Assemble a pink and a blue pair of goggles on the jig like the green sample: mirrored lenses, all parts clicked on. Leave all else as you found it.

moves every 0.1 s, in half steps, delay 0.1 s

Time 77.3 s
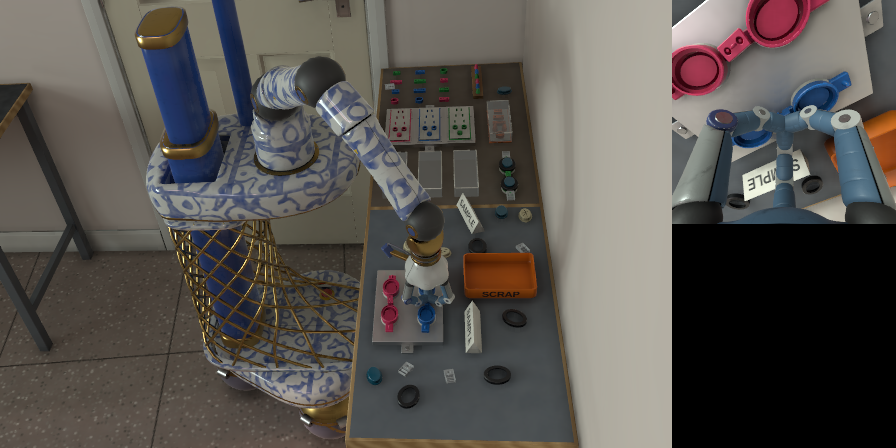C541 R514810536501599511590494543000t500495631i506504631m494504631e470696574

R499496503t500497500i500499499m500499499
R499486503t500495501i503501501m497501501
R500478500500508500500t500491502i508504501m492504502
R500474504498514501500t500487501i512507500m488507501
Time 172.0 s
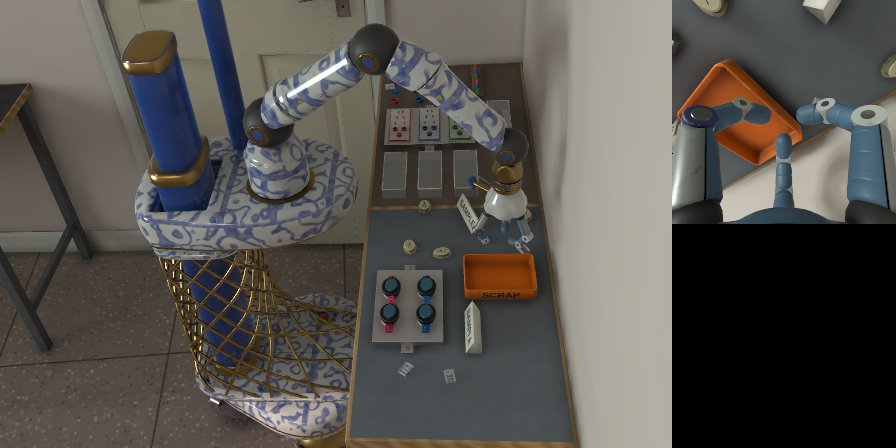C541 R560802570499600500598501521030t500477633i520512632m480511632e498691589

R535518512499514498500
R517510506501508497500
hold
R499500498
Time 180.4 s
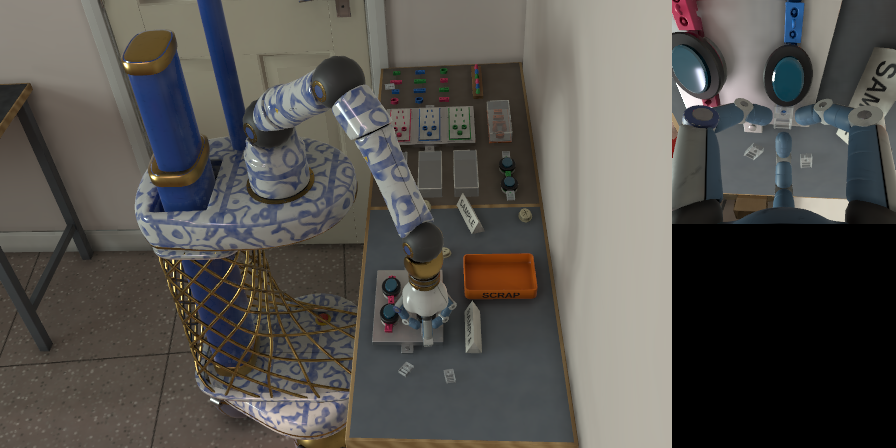C541 R512810516500600500586500450026t500478632i518511633m482510632e479689563

R498496501t500505501i495497500m504498501
R499500503t500505500m504498500
R500500504t500505500i495497500m505497500
Rt500504500i495497500m505497500
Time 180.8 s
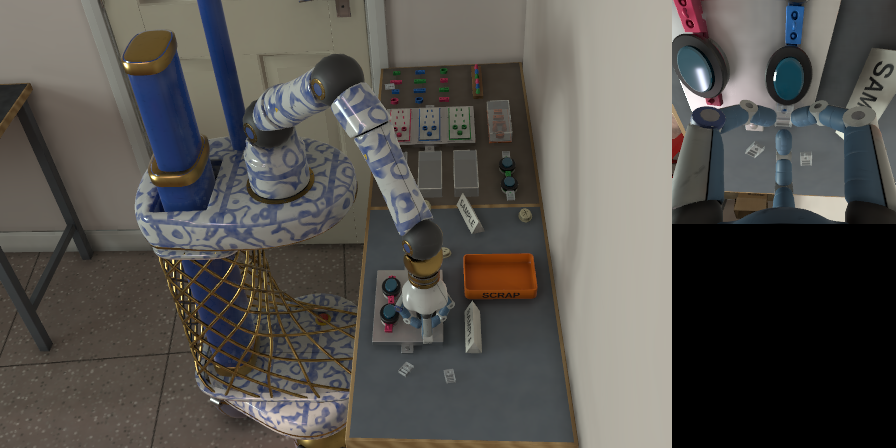C541 R512809516500600500586500450016t500484633i514508633m486508633e479689563

R500500504t500504500i495497500m505498500
Rt500504500i495497500m505497500
R502500503t500505500i495497500m505497500
R500500504t500505500i495497500m505497500
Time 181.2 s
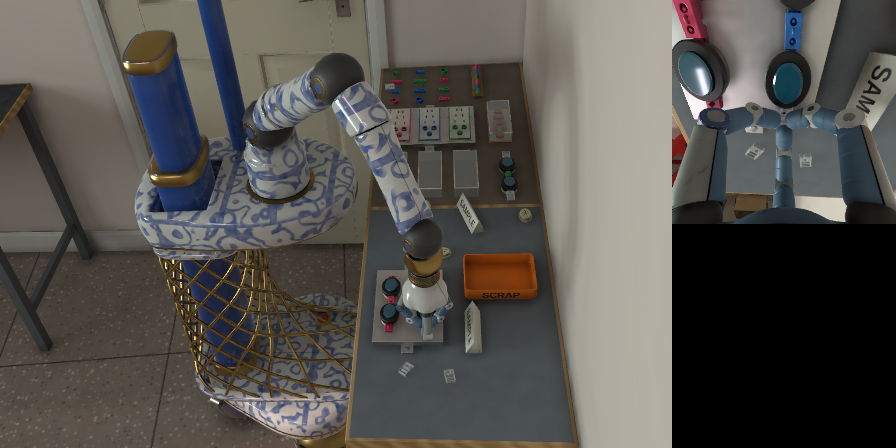C541 R512809517500600500586500450004t500489633i508504633m492505633e479689564

R500500504t500505500m505497500
R499502503i499499499m502499499
R499508503t500503497i495497496m505497496
R501514502t500505496i492495494m508496494
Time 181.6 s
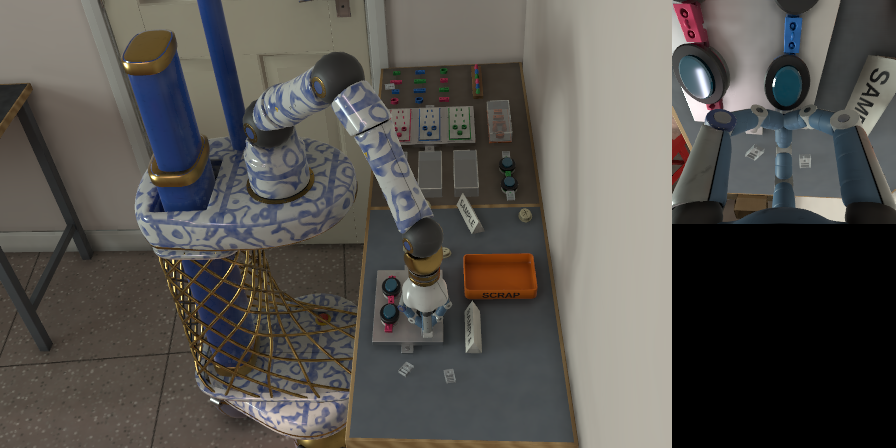C541 R512810517500600500586500450000t500492633i506504633m493504634e479689564

R501518502t500510493i486491489m514492488
R498522501t500514490i481489484m519489483
R499524503
R499526503m519490484
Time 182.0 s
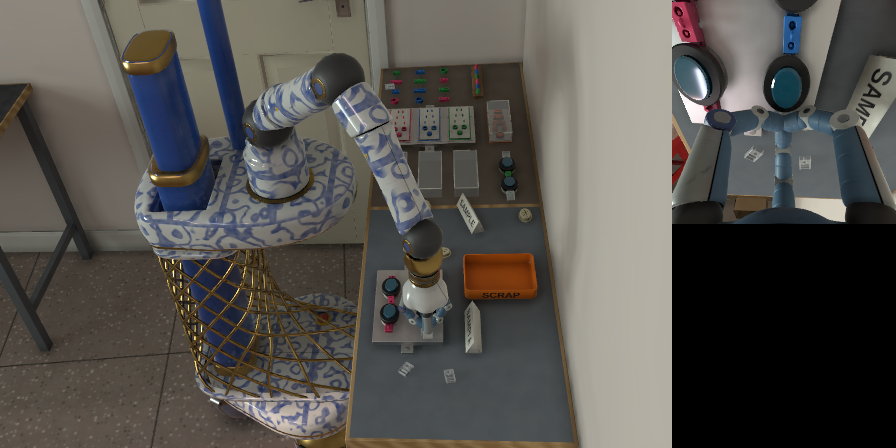C541 R512810517501600500586499449000t500493631i505503631m493503632e479689563

hold
hold
R499516503t500511492i484491487m517491486
R499506503t500505497i492495494m509496493
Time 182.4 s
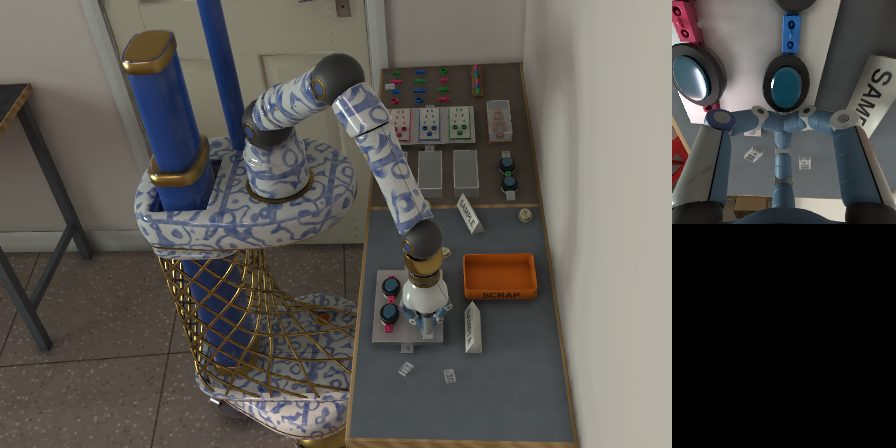C541 R512810517501600500586499449000t500493631i505503631m493503632e479689563

R498496504t500497500i502501500m499501499
R499488503t500496501i504502501m498502500
R500478500t500492501i508505501m493505500
R501474495500498500500t500488501i512507501m489507501
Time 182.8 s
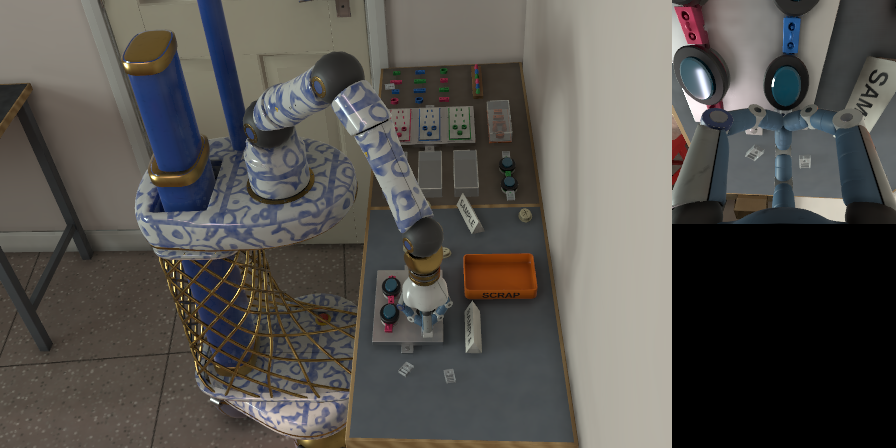C541 R512808518500600500586500450005t500489632i509505632m491505632e478688565

R509474476500496500500t500488500i511507500m489507500
R516474453500494500500
R524484427500494500500t500497500m496502500
R530494410500494500500
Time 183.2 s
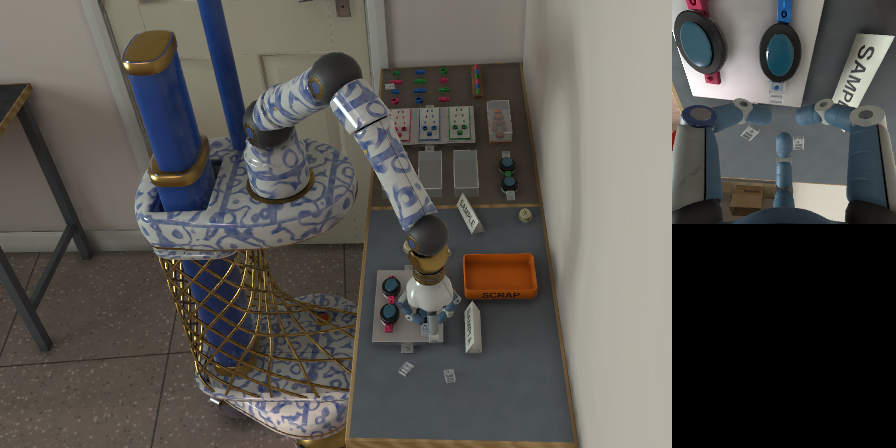C541 R514803510500600500588500452029t500477632i519511632m481511632e478688563

R532504409500494500500
R528510418498494501500
R521514441497496499500
R512516462499498498500
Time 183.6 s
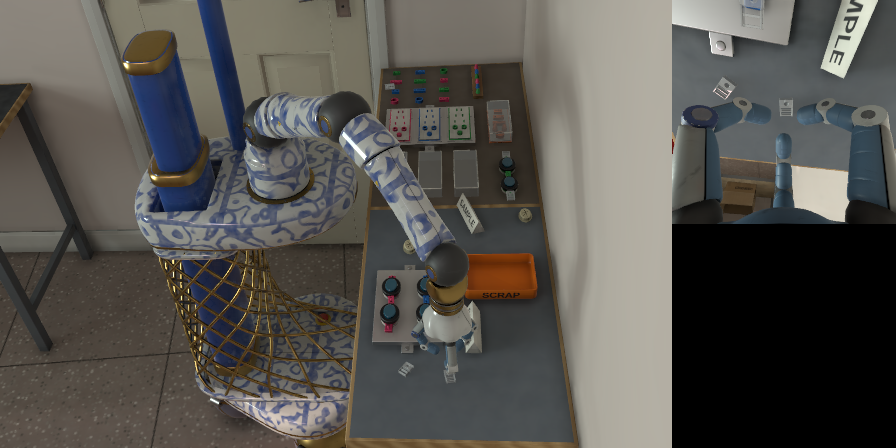C541 R520804492499600501590501456030t500477633i520512632m480511632e481703553

R506510483499498498500
hold
hold
hold
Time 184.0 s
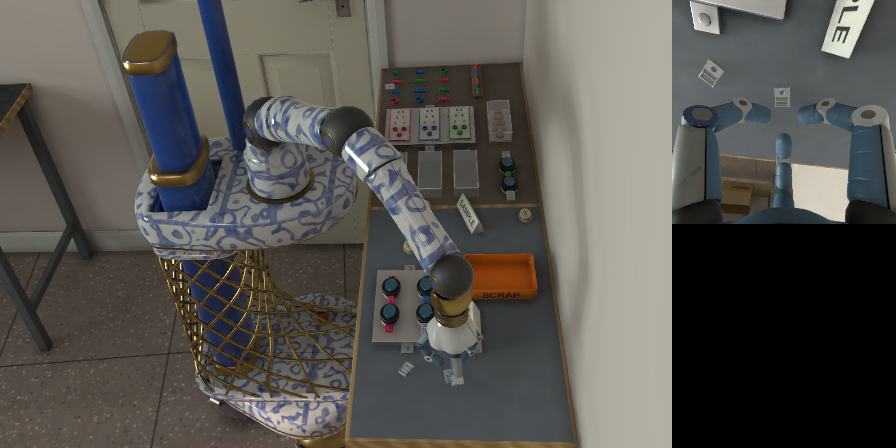C541 R521806489500600500590500457030t500477633i520512632m480511632e481709550

R499510503
R499522505
R499532505
R499532505
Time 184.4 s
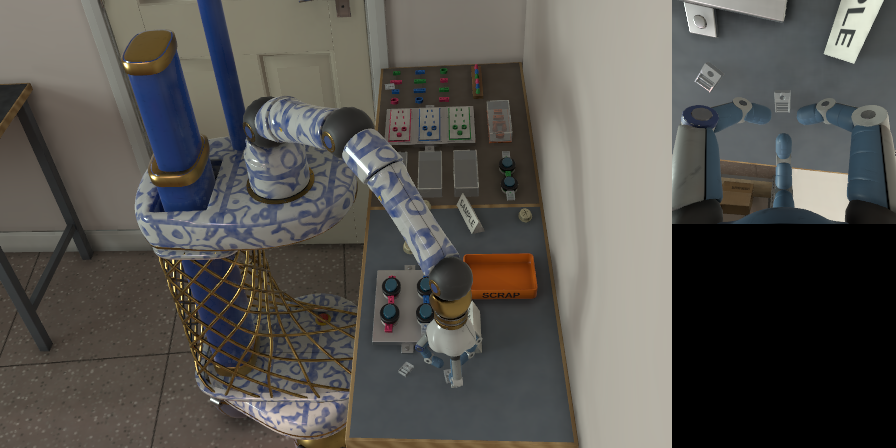C541 R521810489500600500590500457030t500477633i520512632m480511632e482710550

R499532503
R499530503
R498522501
R500512500
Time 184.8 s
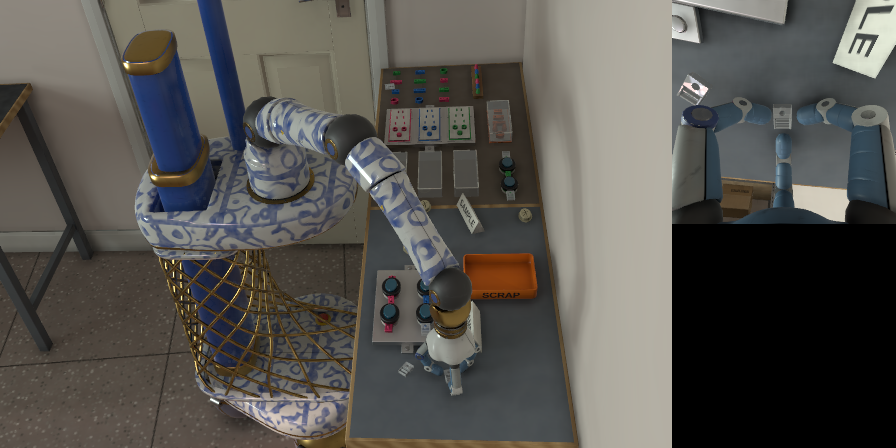C541 R521816490500600500590500457030t500477633i520512632m480511632e483713549

R500506500
hold
Rt500503500i498499500m502499500
Rt500505500i496497500m504498500
Rt500505500
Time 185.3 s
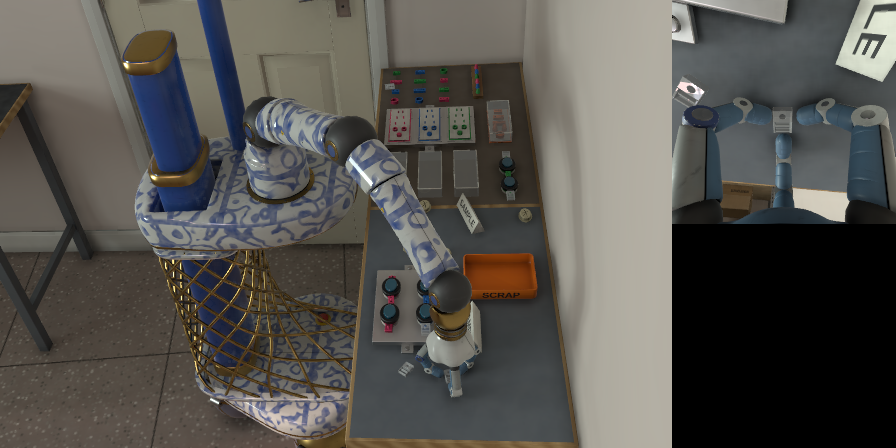C541 R521817490500600500590500457026t500480633i518511632m481510632e483713549

Rt500504500i496497500m504498500
Rt500499500i500500501m504498500
Rt500499500i499499500m501500500
Rt500501498i497498498m502499498
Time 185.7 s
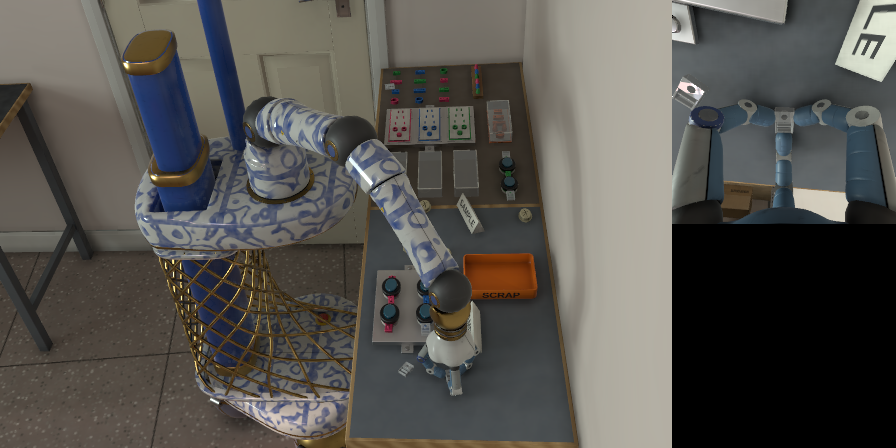C541 R521817490500600500590500457021t500481633i517510633m485509633e483713549

Rt500503498i495497497m503498498
Rt500504498
hold
hold
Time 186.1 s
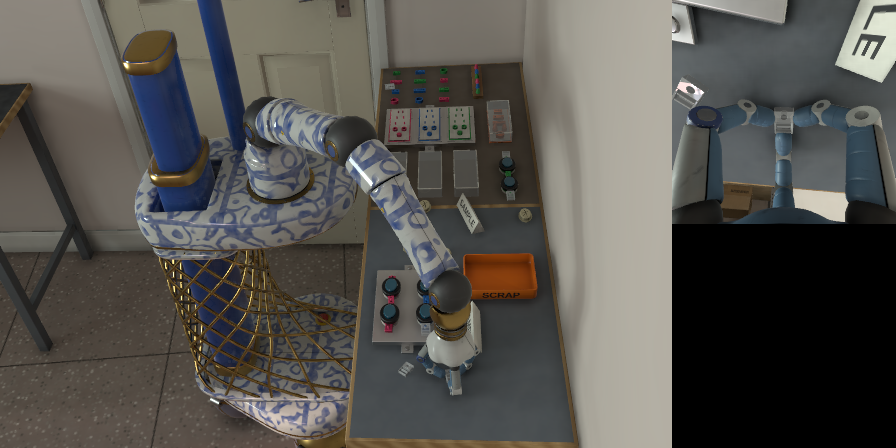C541 R521817490500600500590500457020t500481632i516510632m485508632e483713549

R500490500t500502499i497497498m501499499
R500480500
R497464502500502500500
R491452508500506500500
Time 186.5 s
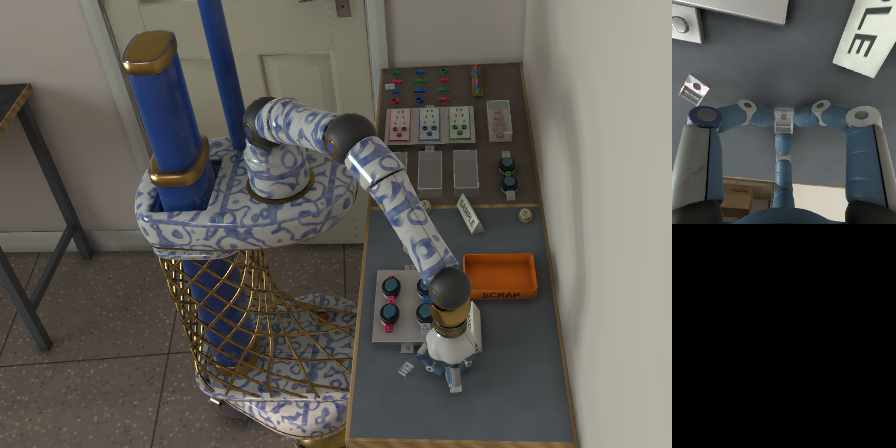C541 R521813490500600500590500457020t500481632i516510632m485508632e482710550

R475446524500508500500
R458448539500508500500
R443462553500510500500
R434478561501510502500t500503499i497496498m502499499
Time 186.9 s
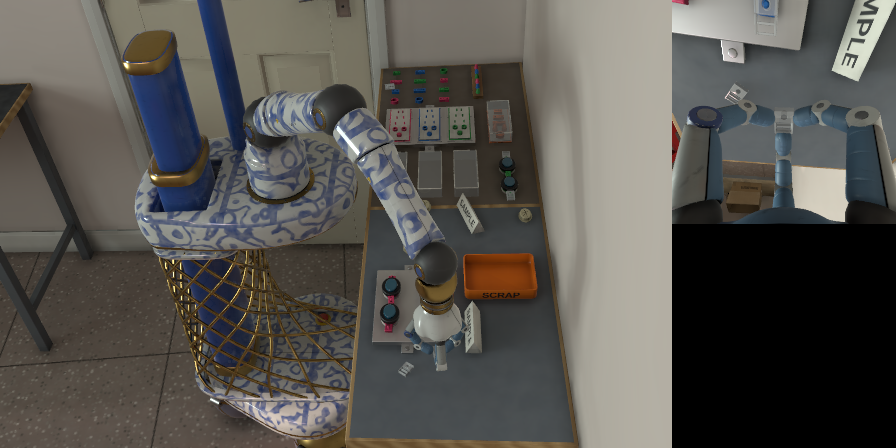C541 R512802498501600499587499451020t500481632i516510632m485508632e477695556

R430492565501510502500
R430500565501510502500i496496498m503499499
R437504559503510501500
R449508547503508501500
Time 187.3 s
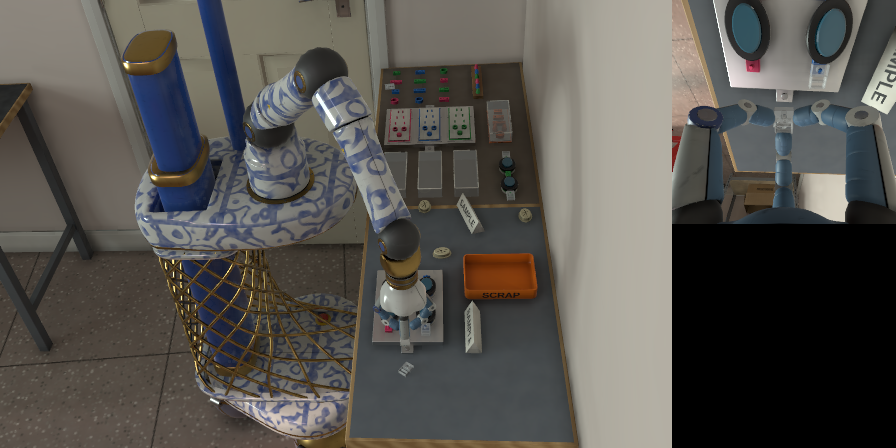C541 R498802512500600499583499444020t500481633i516509633m486508632e470683564

R462512534501508502500t500504498i496496497m502499499
R477510523501506502500
R488506512
hold
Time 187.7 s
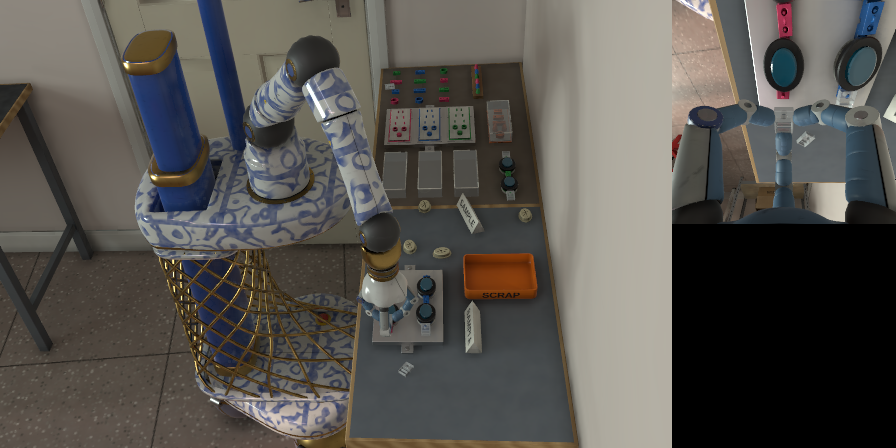C541 R492804517500600500581500441020t500481633i516509633m486508632e468680566

hold
hold
R503504501
R503510501500502500500
R503516501
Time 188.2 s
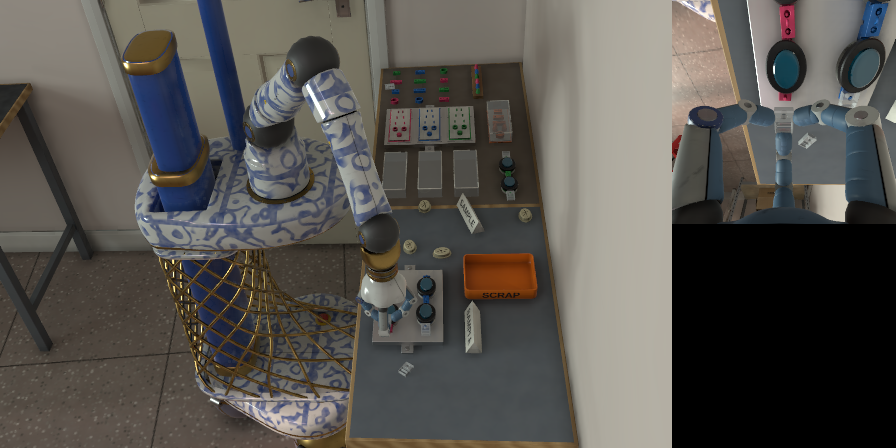C541 R492804517500600500581500441020t500481633i516509633m486508632e469680565

R501516502i496495497m501499500
R501516502
R501514502
R500512500
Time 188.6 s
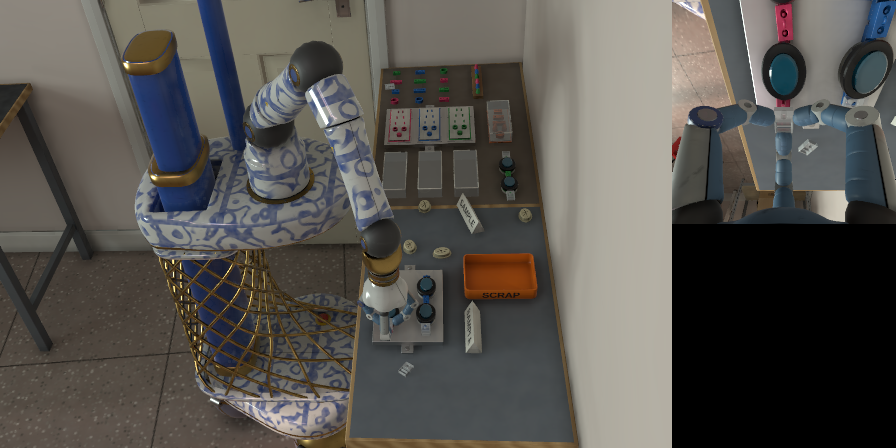C541 R492808517500600500580500440020t500481633i516509633m485508632e470683564

R500508500
R500508500
R500508500
R500508500
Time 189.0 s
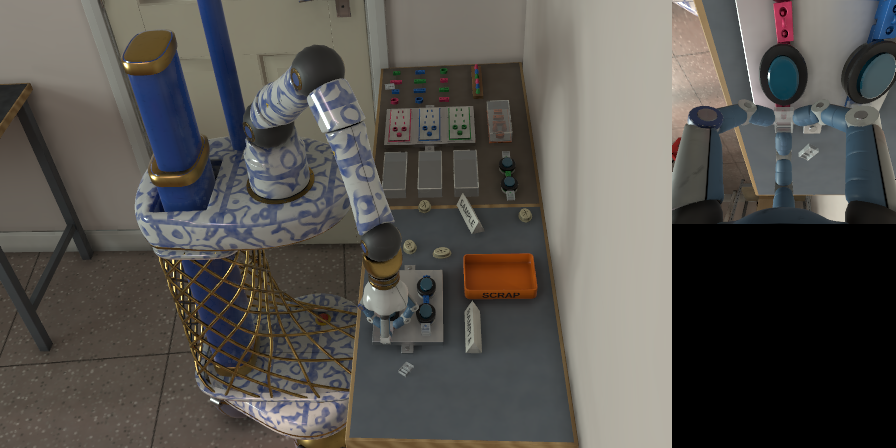C541 R493810517500600500580500440020t500481633i516509633m485508632e471684563

R500508500
R500506500
R500504500
hold
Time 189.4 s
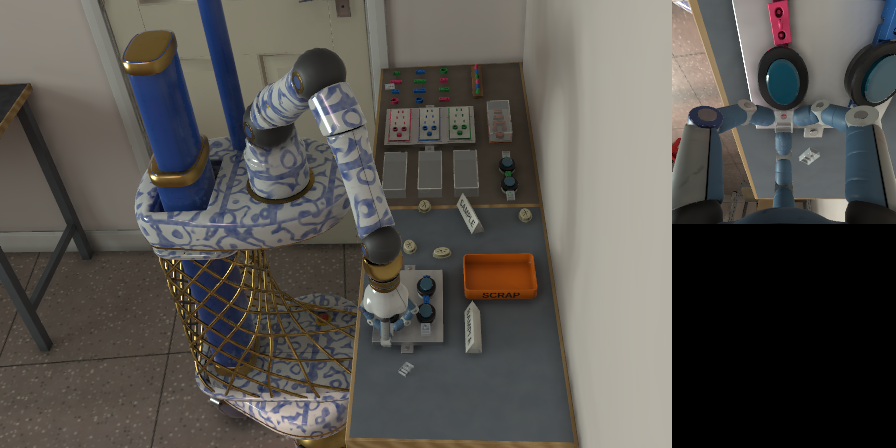C541 R493812517500600500580500440020t500481633i516509632m485508632e471684562

hold
R500500500
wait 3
R500500500
hold
hold
Rm500498499
Rt500502499i497497498m500499500
Rt500501500i499499500
Rt500499500i501500500m500501500
Rt500498500i502501500m499501500
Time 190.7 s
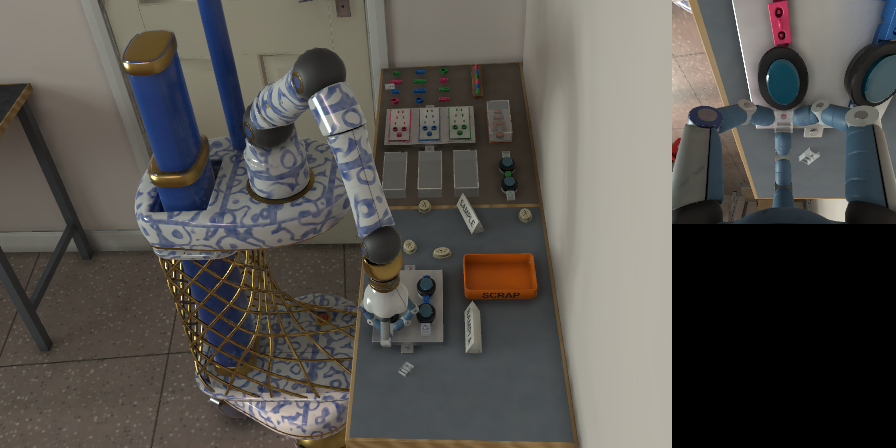C541 R493812517500600500580500440021t500481633i516509633m485508633e471684562

Rt500497500i502501500m498502500
Ri502501500
Ri501501500m498502500
hold
R500498500
R500492500
R500486500
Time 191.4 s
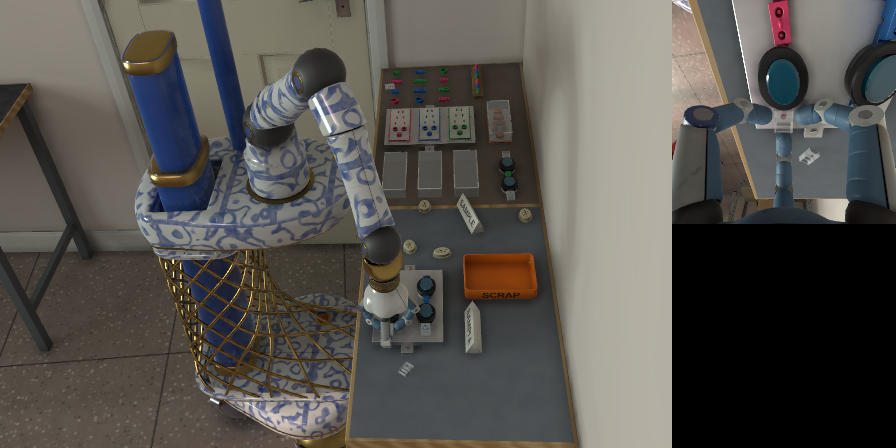C541 R493812517500600500580500440027t500478633i519511633m482511633e471684562

R500486500
R500492500t500504500i497498500m503498500
R501496502t500506500i496498500m504497500
R500498504i496498500m504497500
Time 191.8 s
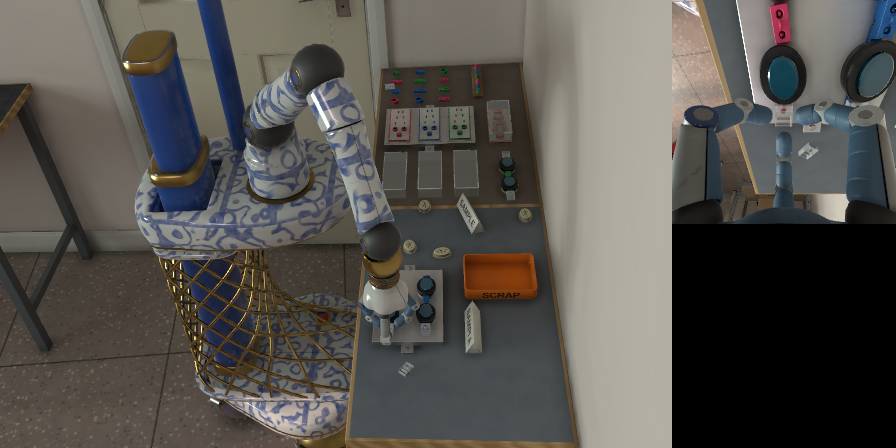C541 R493809517500600500580500440024t500480633i517510633m483510633e470683563

R500500504t500504500i495498500m504497500
Rt500504500i496497500m504498500
R502500503t500504500i496497500m505498500
Rt500504500i495497500m505498500
